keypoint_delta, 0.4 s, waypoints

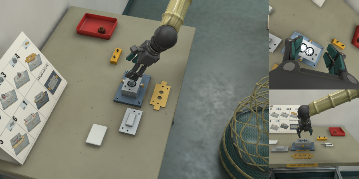R -9 1010 981, -54 83 13, 4 -13 99, 77. Camera 1132, 0 76 65, 100 0 0

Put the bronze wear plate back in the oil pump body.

R502478493604538495497517474
